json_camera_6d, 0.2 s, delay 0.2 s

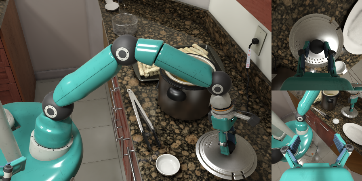R -265 124 572, 37 -11 92, 90 30 -32, 96. L 302 179 927, 27 86 44, -63 50 -59, 41. Camera 866, 2 -75 -66
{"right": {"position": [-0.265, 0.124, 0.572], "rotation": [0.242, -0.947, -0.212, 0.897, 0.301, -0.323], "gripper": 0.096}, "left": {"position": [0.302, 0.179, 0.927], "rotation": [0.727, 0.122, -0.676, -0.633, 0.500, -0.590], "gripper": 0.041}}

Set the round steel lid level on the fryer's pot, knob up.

{"right": {"position": [-0.265, 0.124, 0.571], "rotation": [0.242, -0.947, -0.212, 0.897, 0.301, -0.324], "gripper": 0.096}, "left": {"position": [0.301, 0.170, 0.924], "rotation": [0.732, 0.118, -0.671, -0.626, 0.504, -0.594], "gripper": 0.032}}
